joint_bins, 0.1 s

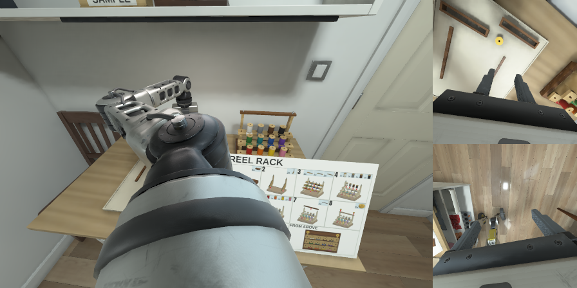R joints 100 71 -93 114 -84 95 -137, 386 -315 264, 0 0 -100, 0 -100 0, 110. L joints 101 131 -98 75 83 -89 35, 21 708 168, 0 0 -100, 100 1 0, 44. Torso joints 472. Base. Head 80 39. Camera 55 84 556, 13 77 -63, 98 -17 0

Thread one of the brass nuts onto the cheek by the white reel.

128 128 128 128 128 128 128 255 133 125 120 117 127 134 135 101 128 128 128 128 128 128
